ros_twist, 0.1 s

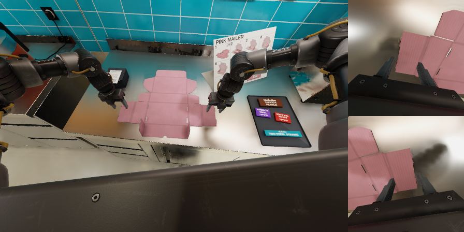R 473 -269 59, 2 7 -100, -16 -98 -7, 61. L 557 250 58, -1 -7 -100, -16 -98 7, 61. Base. Camera 117 -7 653, 50 -5 -87, -11 -99 0

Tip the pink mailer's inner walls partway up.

right_twist: {linear: {x: 0.002, y: -0.014, z: -0.172}, angular: {x: 0.00, y: 0.00, z: 0.00}}
right_gripper: {position: 0.061}
left_twist: {linear: {x: 0.003, y: -0.010, z: -0.171}, angular: {x: 0.00, y: 0.00, z: 0.00}}
left_gripper: {position: 0.061}
cmd_vel: {linear: {x: 0.000, y: 0.000}, angular: {z: 0.00}}
